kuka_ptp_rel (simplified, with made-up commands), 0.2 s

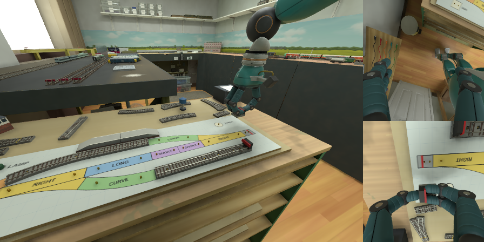R joints 60 106 -77 115 95 -57 -43, 327 -474 61, 0 1 -100, 39 92 1, 8, tips 0 -14 129, 12 11 130, -12 11 130. L joints 99 116 -60 127 123 -102 124, 272 377 342, 0 0 -100, -9 -100 0, 126, tips 0 75 145, 12 -74 147, -12 -74 147. Torso joints 472. Base. Head -43 30. Camera 174 -62 252, 64 -59 -49, -68 -73 0

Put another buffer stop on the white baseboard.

R: PTP_REL {A1 -0.13, A2 0.17, A3 -0.06, A4 0.46, A5 -0.23, A6 0.20, A7 0.33}
R: GRIP(0.0)
